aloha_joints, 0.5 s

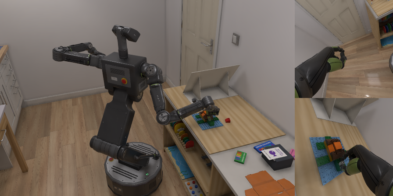R joints -37 26 79 104 72 -87 -46, 125 -606 69, 0 -2 -100, 100 -10 0, 1, tips 13 36 124, 22 58 126, 7 45 63, -11 43 56, -22 41 51. L joints 66 124 -69 129 114 -46 -23, 276 423 232, 2 0 -100, -92 39 -1, 0, tips 33 -78 94, 29 -110 121, 5 -41 64, -9 -38 59, -22 -37 54. Torso joints 390. Base. Camera -1289 -952 1118, 73 44 -52, 49 -87 -5
[1.153, 2.169, -1.204, 2.258, 1.991, -0.810, -0.394, 0.00, 0.033, -0.078, 0.094, 0.029, -0.110, 0.121, 0.005, -0.041, 0.064, -0.009, -0.038, 0.059, -0.022, -0.037, 0.054, -0.642, 0.445, 1.377, 1.809, 1.259, -1.512, -0.794, 0.01, 0.013, 0.036, 0.124, 0.022, 0.058, 0.126, 0.007, 0.045, 0.063, -0.011, 0.043, 0.056, -0.022, 0.041, 0.051, 0.390, 0.000, 0.000, 0.000]

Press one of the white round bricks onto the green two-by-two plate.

[1.153, 2.169, -1.202, 2.259, 1.990, -0.811, -0.392, 0.00, 0.033, -0.078, 0.095, 0.029, -0.109, 0.121, 0.005, -0.041, 0.063, -0.009, -0.038, 0.059, -0.022, -0.038, 0.055, -0.638, 0.436, 1.366, 1.799, 1.253, -1.501, -0.808, 0.00, 0.022, 0.058, 0.115, 0.020, 0.036, 0.116, 0.007, 0.045, 0.063, -0.011, 0.043, 0.056, -0.022, 0.041, 0.051, 0.390, 0.000, 0.000, 0.000]
